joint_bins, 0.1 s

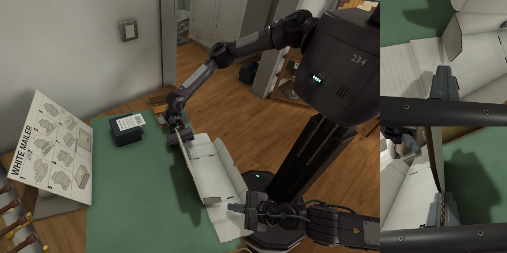R joints 46 44 -78 54 -37 61 -146, 512 -174 816, 9 96 -26, 94 -17 -28, 3. L joints 40 55 -72 102 -30 -4 -92, 476 87 833, 31 -64 -70, -51 -73 45, 0. Torso joints 767. Base. Camera 790 290 1529, -36 -61 -70, -89 45 6

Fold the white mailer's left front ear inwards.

128 128 128 128 128 128 128 0 121 142 128 137 135 132 125 0 128 128 128 128
